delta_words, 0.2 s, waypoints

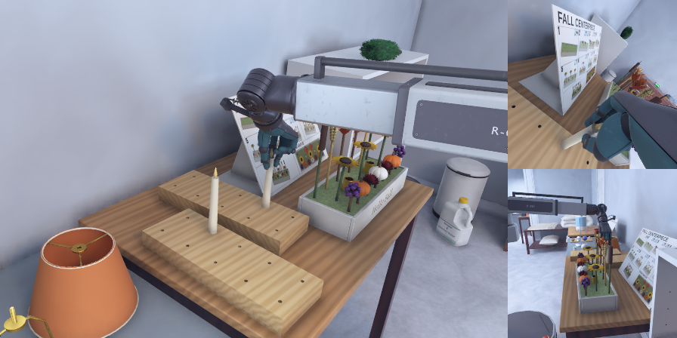R 75 414 927, 0 100 1, 55 -1 83, 11, tips 15 35 122, 23 61 123, 6 60 123, -8 30 74, -18 32 66. Base. Camera 579, 4 42 90, 100 -9 0

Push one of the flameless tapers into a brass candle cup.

R up 2 close 3t500502499i500500500m500499500r500500498l501500500 B500500500
